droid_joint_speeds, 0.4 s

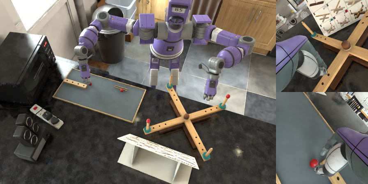R joints 105 115 -94 92 118 -50 -45, 296 -598 56, -1 -1 -100, 99 17 -1, 17, tips 15 24 124, 15 69 125, 6 44 74, -10 40 66. L joints 129 50 -94 109 75 -71 52, 538 153 191, -1 0 -100, -98 17 1, 0, tips 14 -38 124, 18 -49 125, 7 -44 72, -10 -40 64. Torso joints 462. Base. Camera 1283 -277 1345, -57 2 -82, 2 100 1

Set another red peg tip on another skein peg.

[0.12, -0.05, -0.30, -0.06, 0.07, 0.17, -0.14, 0.82, 0.000, 0.000, 0.000, 0.000, 0.000, 0.000, 0.000, 0.000, 0.000, 0.000, 0.000, 0.000, -0.01, 0.00, 0.00, 0.00, 0.00, 0.00, 0.00, 1.00, 0.000, 0.001, -0.002, 0.000, 0.000, 0.000, 0.000, 0.000, 0.000, 0.000, 0.000, 0.000, 0.002, 0.000, 0.000, 0.000]
